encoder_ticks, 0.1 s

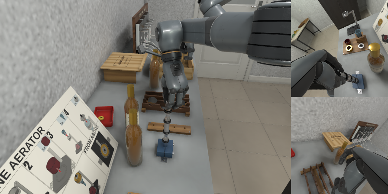R joints 80 124 -99 133 -128 58 -68, 412 -425 266, 23 12 -96, 44 -90 -1, 23, tips 17 19 108, 26 74 109, 6 44 75, -13 40 66. L joints 94 5 -87 68 100 -103 -169, 501 -116 233, 7 -15 -99, 34 -92 17, 10, tips 18 -34 124, 25 -61 124, 6 -60 125, -14 -42 57. Torso joints 791. Camera 586 443 616, -1 -84 -54, -100 1 1
2954,3457,923,3563,595,2705,1277,23,17,19,108,26,74,109,6,44,75,-13,40,66,3116,2100,1053,2825,3190,876,129,10,18,-34,124,25,-61,124,6,-60,125,-14,-42,57,791

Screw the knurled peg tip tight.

2954,3458,923,3564,595,2706,1278,23,17,19,108,26,73,109,6,44,75,-13,40,66,3110,2100,1063,2814,3202,875,164,0,18,-33,124,25,-62,124,6,-61,125,-14,-41,57,791
